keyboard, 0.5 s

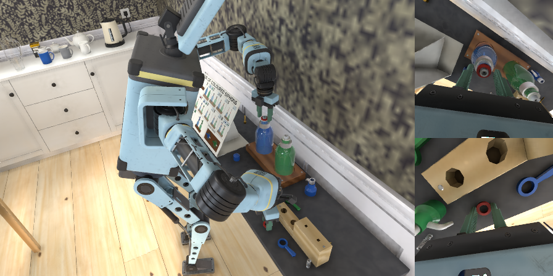R 126 928 656, 0 100 -1, 15 -1 -99, 31. L 178 721 1065, 1 100 2, 66 1 -75, 46. Base. Camera 941, -7 61 79, 99 11 0

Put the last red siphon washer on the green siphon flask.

R> d6 r73 w13 x31 L> a4 r67 w5 e8
